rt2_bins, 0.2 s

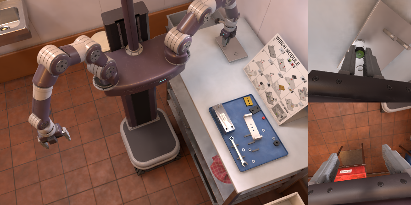R 237 -498 244, 0 0 -100, 0 100 0, 94. L -111 606 73, 0 -1 -100, -33 94 -1, 21. Base. Camera 909 -224 1496, -48 15 -87, 37 93 -4

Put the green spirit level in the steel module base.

0 128 128 128 128 128 128 0 129 128 122 128 128 128 212 128 128 128
